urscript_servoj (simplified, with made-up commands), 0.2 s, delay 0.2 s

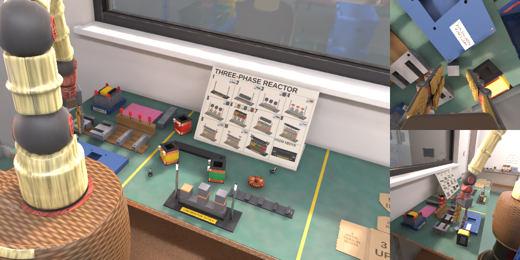R joints -39 3 53 98 7 19 154, 396 309 79, 8 11 -99, -86 52 -1, 48. Torso joints 264. Base. Camera -444 -601 878, 75 35 -56, 46 -89 6
servoj([-0.6775, 0.0456, 0.9276, 1.7134, 0.1162, 0.3236, 2.6827])
rq_move(162)
set_torso([0.264])
set_base([0.000, 0.000, 0.0000])

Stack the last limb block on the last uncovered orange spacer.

servoj([-0.6762, 0.0512, 0.9362, 1.7031, 0.1537, 0.3175, 2.6537])
set_base([0.000, 0.000, 0.0001])
